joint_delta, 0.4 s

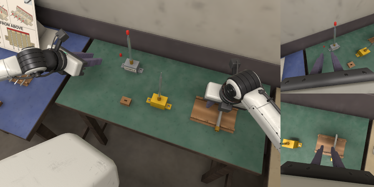R joints 112 45 -106 88 98 -78 42, 567 -250 85, 24 5 -97, 1 -100 -5, 33. L joints 129 56 -118 111 -97 51 -138, 585 215 173, 67 -22 -71, -31 -95 0, 32. Torso joints 204. Camera 174 -123 797, 45 18 -87, 31 -95 -4

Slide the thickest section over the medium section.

R466432476334563430414496 L499500500500500499500500
